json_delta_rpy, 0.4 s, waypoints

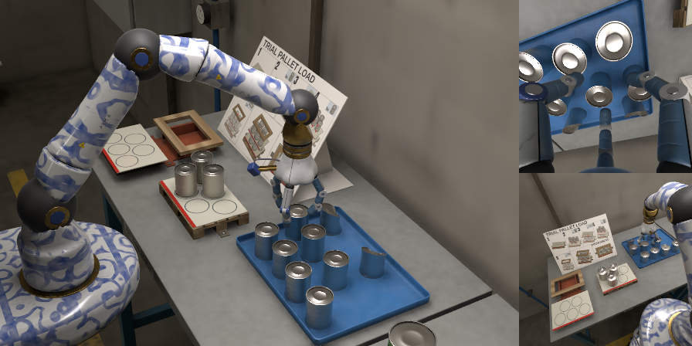R 549 -101 124, -1 1 -100, 74 68 0, 63, tips 0 -40 146, 34 20 147, -34 20 147. Base. Camera -111 -1189 1048, 39 74 -55, 89 -46 1

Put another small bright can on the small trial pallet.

{"arm": {"position": {"x": 34.1, "y": -123.1, "z": -25.3}, "rotation": {"roll": -0.4, "pitch": -0.3, "yaw": -6.6}, "thumb": {"thumb_x": 0.0, "thumb_y": 0.3, "thumb_z": 0.8}, "index": {"index_x": -0.1, "index_y": -0.1, "index_z": 0.1}, "middle": {"middle_x": 0.1, "middle_y": -0.1, "middle_z": 0.1}}, "base": {"forward": 0.0, "left": 0.2, "turn_left": 0.0}}
